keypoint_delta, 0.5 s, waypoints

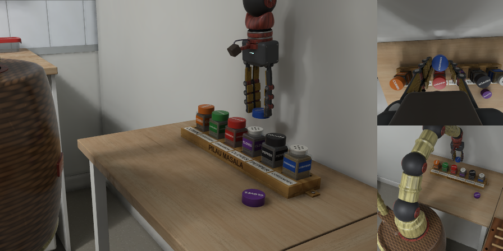R 197 293 1076, 8 100 5, 51 0 -86, 46. Base. Camera 416, 0 31 95, 100 -1 0

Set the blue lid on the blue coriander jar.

R538475309502500494497499502 B500500500
